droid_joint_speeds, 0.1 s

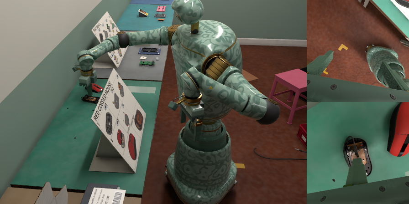R joints 95 31 -86 70 -130 106 43, 622 -220 42, 0 0 -100, -61 -79 0, 0. L joints 143 97 -106 126 160 -147 91, 339 441 197, 0 0 -100, 0 -100 0, 110. Torso joints 226. Base. Camera 776 1270 903, -28 -80 -53, -94 34 -1

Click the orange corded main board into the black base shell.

[-0.16, -0.03, 0.00, -0.05, -0.02, -0.17, -0.02, 1.00, 0.00, -0.01, 0.00, 0.00, -0.01, 0.01, 0.00, 0.00, 0.000, 0.000, 0.000, 0.00]
